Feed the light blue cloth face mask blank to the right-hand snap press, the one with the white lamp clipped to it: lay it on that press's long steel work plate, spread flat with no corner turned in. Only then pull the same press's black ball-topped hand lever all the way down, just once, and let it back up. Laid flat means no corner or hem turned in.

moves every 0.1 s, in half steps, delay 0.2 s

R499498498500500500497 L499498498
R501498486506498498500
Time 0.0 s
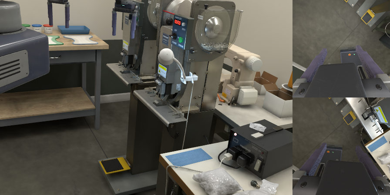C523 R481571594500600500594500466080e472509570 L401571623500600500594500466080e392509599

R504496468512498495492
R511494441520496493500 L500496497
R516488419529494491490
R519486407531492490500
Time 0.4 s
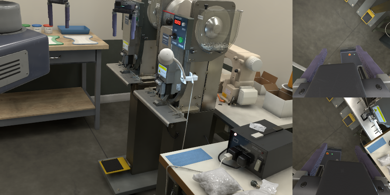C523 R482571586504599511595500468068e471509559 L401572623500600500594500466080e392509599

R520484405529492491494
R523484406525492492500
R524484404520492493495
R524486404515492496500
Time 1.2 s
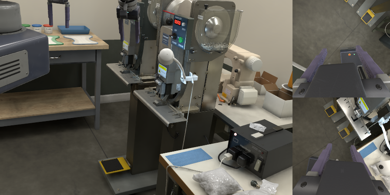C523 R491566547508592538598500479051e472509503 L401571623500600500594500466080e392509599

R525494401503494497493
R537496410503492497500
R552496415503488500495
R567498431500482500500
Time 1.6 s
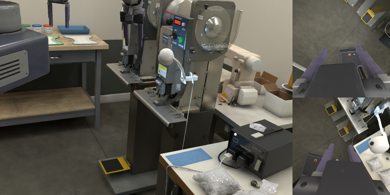C523 R497565527507591541599500484039e475509482 L401571623500600500594500466080e392509599

R579498445500474500496
R582500455500468500500
R582500461499466498500
R577500465499466498500
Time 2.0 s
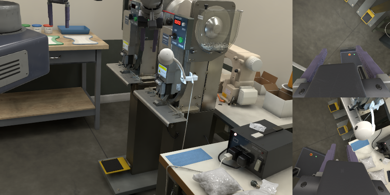C523 R512565514499590543600500502029e492509473 L401571623500600500594500466080e392509599

R574498467499466498500
R576498479500464500500
R580498499500466500497
R575498521500472500500
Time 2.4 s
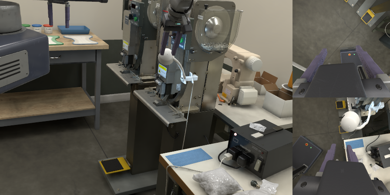C523 R529565507489590541596500527029e513509470 L401571622500600500594500466080e392509599

R562498537499480498500
R543498539499486498500 L497498500
R530498533500490500500
R517496517
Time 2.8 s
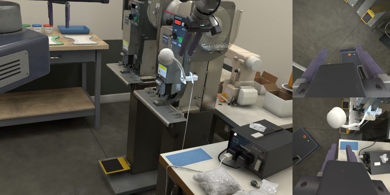C523 R543566514482591538590500543026e531509478 L401571623500600500594500466080e392509599

R505498506
hold
R497498500
hold
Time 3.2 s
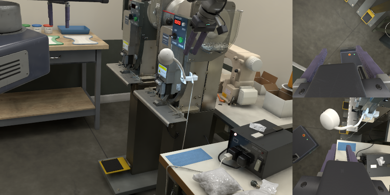C523 R545565516481591538589500545026e534509481 L401571623500600500594500466080e392509599

L499500498
R499504498 L499504498
R499512498e500514500 L499512498e500514500
R499518498e500520500 L499518498e500520500
R499524498e500526500 L500524500e500526500
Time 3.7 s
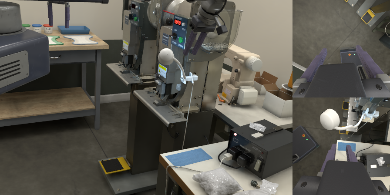C523 R545566516481590538590500545026e534510481 L401572622500600500594500466080e392510599

R499532498e500534500 L498532501e500534500
R497538500e498540501 L497538500e500540500
R497544500e498542504 L497544500e499542498
R497550500e498544504 L499550498e500544500
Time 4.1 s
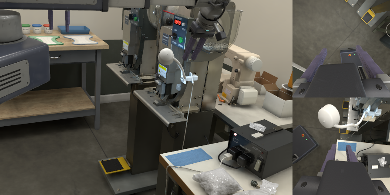C523 R545574516481590538590500545026e534517481 L401580623500600500594500466080e392517599

R500556500e498546507 L499556498e500546500
R500556500e498546507 L499558498e500546500
R499556498e498546504 L499558498e500546500
R499552498e498546501 L499556498e500546500
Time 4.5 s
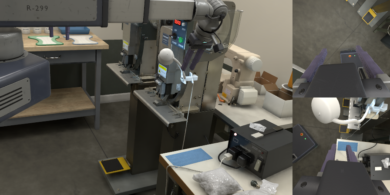C523 R545583516482591537590500545026e534527481 L401588622500600500594500466080e392527599

R499552498e498544501 L497556500e500544500
R499552498e498544501 L497556500e500544500
R497554500e497546503 L497558500e500546500
R497554500e498544501 L500558500e500544500
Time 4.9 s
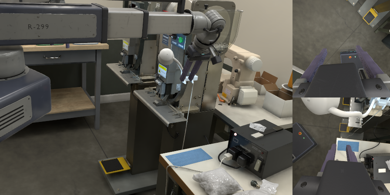C523 R545593516482591537590500545026e534537481 L401598622500600500594500466080e392537599

R499554498e498544501 L500558500e500544500
R499554498e498544501 L499558498e500544500
R499550498e500544500 L499554498e499544498
R497552500e500546500 L499556498e500546500
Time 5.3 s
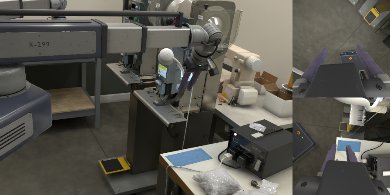C523 R545603516482591536590500545026e534547481 L401608623500600500594500466080e392547599

R499552498e500546503 L499556498e500546500
R499554498e500544503 L497558500e500544500
R499554498e500544503 L497558500e500544500
R498552501e500546503 L497556500e500546500
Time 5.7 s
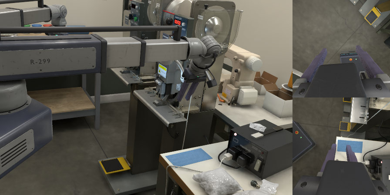C523 R545613516482591537590500545026e534557481 L401618622500600500594500466080e392557599

R500552500e501544502 L500556500e500544500
R499552498e498546501 L500556500e500546500
R499552498e498544501 L499556498e500544500
R499552498e498544501 L499556498e499544498
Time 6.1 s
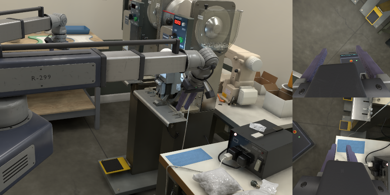C523 R545623516482591537590500545026e534567481 L401628623500600500594500466080e392567599

R499552498e500546503 L499556498e500546500
R499552498e498544501 L500554500e500544500
R497554500e500544503 L497556500e500544500
R498552501e500544503 L497554500e500544500
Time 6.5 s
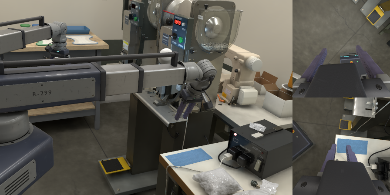C523 R545633516482591537590500545026e534577481 L401638622500600500594500466080e392577599

R500552500e500544503 L497556500e500544500
R499552498e500546500 L500556500e500546500
R499552498e498544501 L500556500e500544500
R499552498e498544501 L499556498e500544500
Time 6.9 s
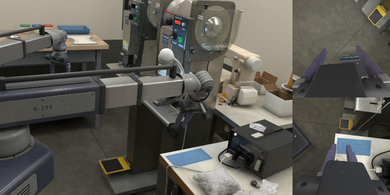C523 R545643516482591537590500545026e534587481 L400648623500600500594500466080e392587599

R499552498e500544503 L499556498e499544498
R499554498e498546501 L499558498e500546500
R500552500e500546503 L500556500e500546500
R500548500e500546500 L500552500e500546500
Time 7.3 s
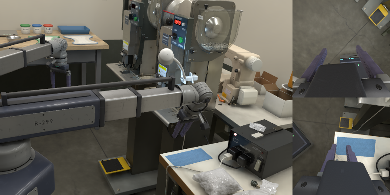C523 R545653516482591537590500545026e534597481 L401658622500600500594500466080e392597599

R497542500e502546496 L499546498e500546500
R499534498e502540496 L497538500e499540498
R499524498e502528499 L497526500e500528500
R499514498e500516500 L498514501e500516500
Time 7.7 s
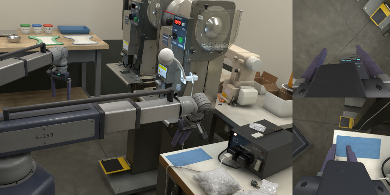C523 R545662516481591538590500545026e534606481 L401668622500600500594500466080e392606599

R497506500e498508501 L499506498
hold
hold
hold
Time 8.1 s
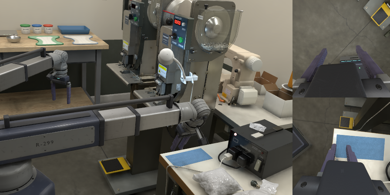C523 R545666516481590538590500545026e534609481 L400671622500600500594500466080e392609599

R504498507499498498500
R507498512
R506498511
hold
hold
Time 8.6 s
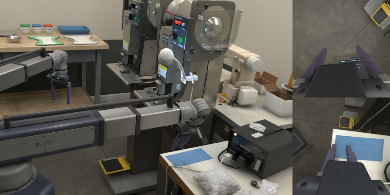C523 R546666518481591537589500545026e536609483 L401671622500600500594500466080e392609599

hold
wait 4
R499502498 L500502500
R499514498e500518500 L500516500e500518500
R497532500e500534500 L500534500e500534500
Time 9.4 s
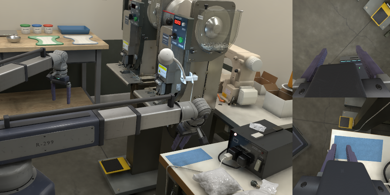C523 R546666518481591537589500545026e536609483 L401672622500600500594500466080e392609599

R497546500e500544503 L499546498e500544500
R499548498e500546503 L499548498e500546500
R499542498e502544499 L497542500e500544500
R500526500e502530499 L498528501e500530500
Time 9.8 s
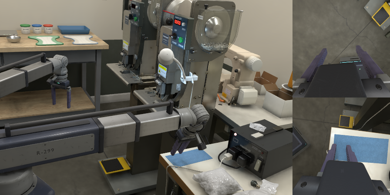C523 R546675518481591537589500545026e535617483 L401680622500600500594500466080e392617599

hold
hold
L499496498
hold
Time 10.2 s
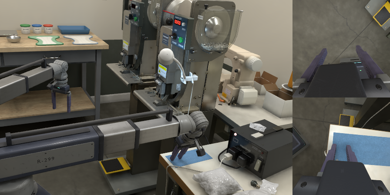C523 R546678518481591538589500545026e536621483 L401684623500600500594500466080e392621599

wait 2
R499498498
R499500498 L499502498
R499504498 L499504498
R497506500 L500506500
R498506501 L500506500
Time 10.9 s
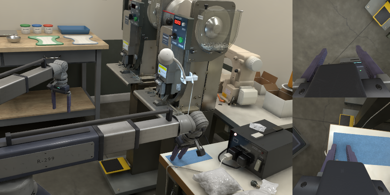C523 R546679518481591537589500545026e536622482 L401685622500600500594500466080e392622599

R500506500 L500506500
R499498498 L500498500
hold
hold
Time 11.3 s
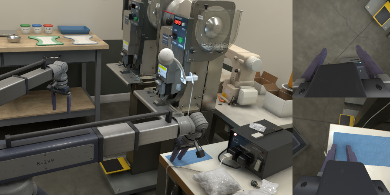C523 R546680518481591538589500545026e536623482 L400686622500600500594500466080e392623599

L499498498
hold
R500498500500500500495
hold
R501498502500500500490
hold
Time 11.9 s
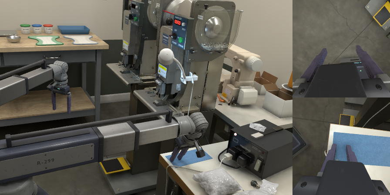C523 R546680518481591538589500545026e536623482 L401685622500600500594500466080e392623599

R503498503499500498490
hold
R501498502499500498496
R504498502
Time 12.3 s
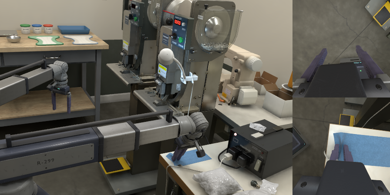C523 R546680518481591537589500545008e536623483 L401685622500600500594500466080e392623599

R504498502500500500495
R504498502
hold
R503498500
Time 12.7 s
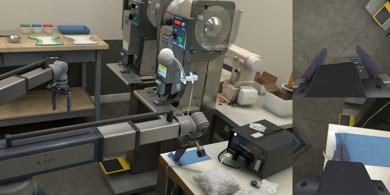C523 R547680518481591537589500545002e537623483 L401685622500600500594500466080e392623599

R504498502
hold
hold
hold
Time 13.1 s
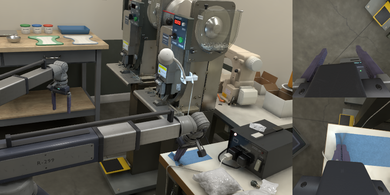C523 R547680519481591537589500545002e537623483 L401685622500600500594500466080e392623599

R500496500 L500496500
R500486500e498488501 L500486500e500488500
R500470500e498470501 L498468501e500470500
R499452498e499458498 L497452500e500458500
R497442500e501454494 L499442498e500454500
R497438500e502454493 L499438498e500454500
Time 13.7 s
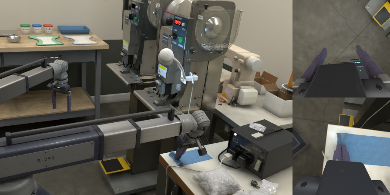C523 R548676519481591537589500545002e537617484 L401682623500600500594500466080e392617599

R500442500499500498500e502456496 L499440498e500456500
R500450500e498454501 L497448500e500454500
R499466498e497466505 L500464500e500466500
hold
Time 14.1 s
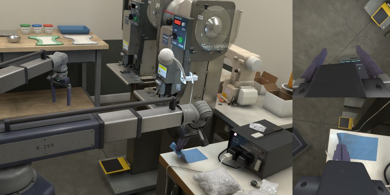C523 R548665519481590538589500545002e537607483 L401671622500600500594500466080e392607599

L500498500
hold
hold
hold
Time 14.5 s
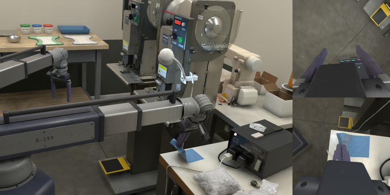C523 R547663519481591537589500545002e537605483 L401668623500600500594500466080e392605599

R501494502499506506500
R501490504500512513500
R504486507501516520500
R504482507502520524500
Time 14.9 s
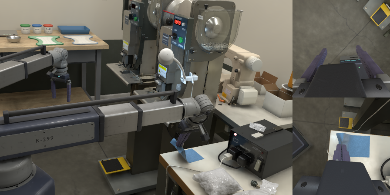C523 R548662519479590538591504542002e539605484 L401668623500600500594500466080e392605599

R504482507500524526500
R504480507499524527500
R502480509499524527500
R502480509499524527500
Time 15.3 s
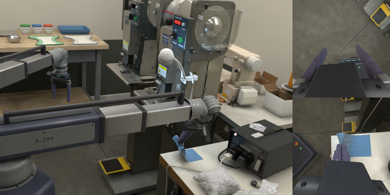C523 R549659521469585543594521526002e545605483 L401668623500600500594500466080e392605599

R502478509497524528500
R502478509497524528500
R503478510496524527500
R500476510497524528500
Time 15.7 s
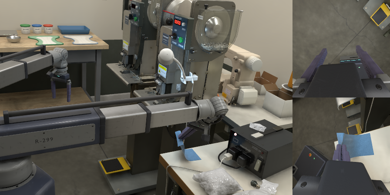C523 R550655523461579548591540509002e551605482 L401668623500600500594500466080e392605599

R502474512497522528500
R500470513500522528500
R502468514500520528500
R502464514501520530500
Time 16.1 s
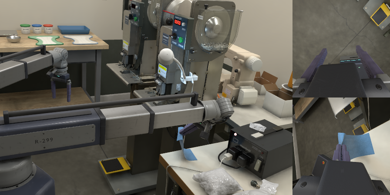C523 R550650525454571553582558494002e556605482 L401668623500600500594500466080e392605599

R500462516503522529500
R500460516506524526500
R500464516508526522500
R500466516507530518500
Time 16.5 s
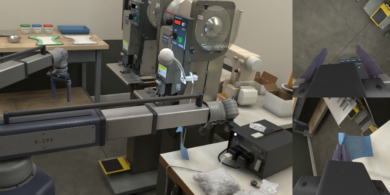C523 R551642529450558564564575482002e559605480 L401668623500600500594500466080e392605599

R499470514509532514500
R499470514509532514500
R500472513510534512500
R500472513509534511500
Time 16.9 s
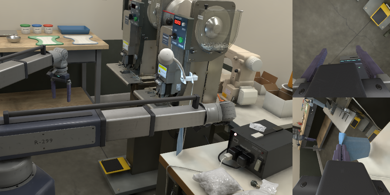C523 R551637532459550576552581474002e553605475 L401668623500600500594500466080e392605599

R500472513510534509500
R502474514510534509500
R500472516510534509500
R498472517510534509500
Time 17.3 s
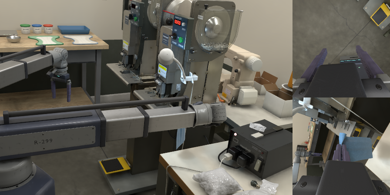C523 R552632535478541588537587468002e543605471 L401668623500600500594500466080e392605599

R498470520512532508500
R498470525512532508500
R494468531515532508500
R491468533515532508500
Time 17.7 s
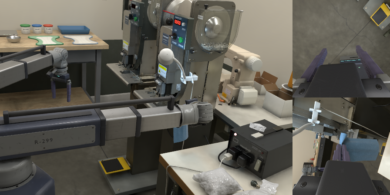C523 R551627539495534594525592468002e532605471 L401668623500600500594500466080e392605599

R488472533514530507500
R489476530511524504500
R491482523508518504500
R493486516507512502500
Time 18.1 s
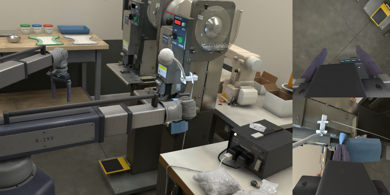C523 R550622546514525596514595473002e519605475 L401668623500600500594500466080e392605599

R496490508
R498494504502502499500
hold
R499498498
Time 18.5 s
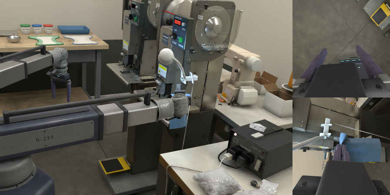C523 R549620549519523596512596475002e516605477 L401668623500600500594500466080e392605599

hold
hold
hold
hold
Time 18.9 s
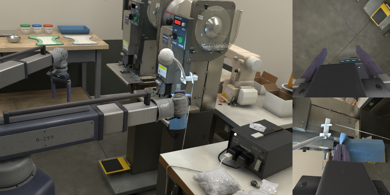C523 R549620549519523596512596475002e515605477 L401668623500600500594500466080e392605599

hold
hold
hold
hold
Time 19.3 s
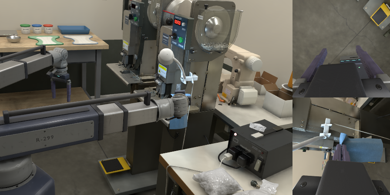C523 R549620549519523596512596475002e516605477 L401668623500600500594500466080e392605599

hold
hold
hold
hold
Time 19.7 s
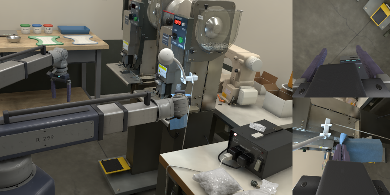C523 R549620549519523596512596475002e516605477 L401668623500600500594500466080e392605599

hold
hold
hold
hold
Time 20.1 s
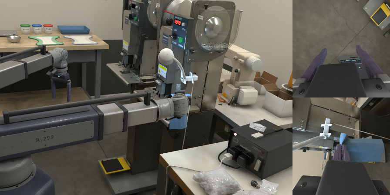C523 R549620549519523596512596475002e516605477 L401668623500600500594500466080e392605599

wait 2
R499498511500502500500
R502498524
R504498539500502500500
R501500546499502498500
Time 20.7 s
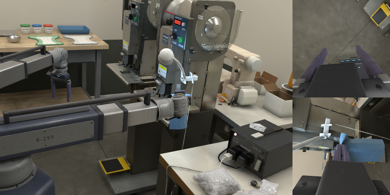C523 R549620551519523595512596474002e515605479 L401668623500600500594500466080e392605599

R494502549497504497500
R489506546495504497500
R482510544492502496500
R478516539491502495500
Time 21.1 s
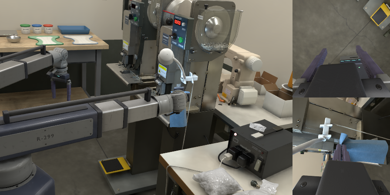C523 R549621560522524595513595473002e514605488 L401668623500600500594500466080e392605599

R477520538486502493500
R477524538485502492500
R481530537482500491500
R483534532480500491500
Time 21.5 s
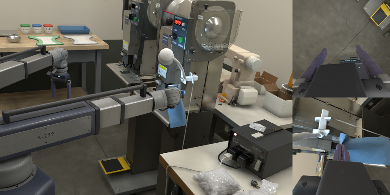C523 R544626570525532592517592464002e510605497 L401668623500600500594500466080e392605599

R483534532478500489500
R480534532478500489500
R480534532477500491500
R482534531475502489500
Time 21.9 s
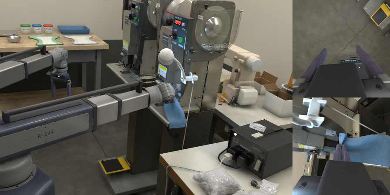C523 R541632577527542587522585452002e506605506 L401668623500600500594500466080e392605599

R480536529474502488500
R479536528473500486500
R482534523472500485500
R484532518472502485500
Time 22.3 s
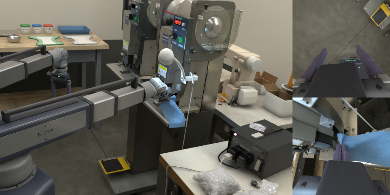C523 R537641584532556576530571436002e500605517 L401668623500600500594500466080e392605599

R486528517472502485500
R486526514472502485500
R491522510472502485500
R492516506473502483500
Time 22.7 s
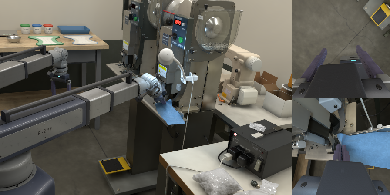C523 R534647588539566565535555424002e494605528 L401668623500600500594500466080e392605599

R495514504473502483500
R497512503472502482500
R497510503472500485500
R498508501472500485500
